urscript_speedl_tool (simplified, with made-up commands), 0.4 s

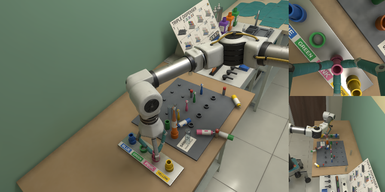R -39 709 447, 1 100 0, 94 -1 -33, 15, tips 0 -14 197, 12 7 198, -12 7 198. Base. Camera 1610, -8 67 74, 99 11 0

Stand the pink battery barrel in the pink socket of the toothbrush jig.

speedl(in_tool([-0.002, 0.002, 0.001, 0.00, 0.00, 0.02]), a=5)
rq_move(248)
set_thumb([0.000, -0.025, 0.012])
set_index([0.034, 0.023, 0.022])
set_middle([-0.038, 0.019, 0.025])
set_base([0.000, 0.000, 0.000])
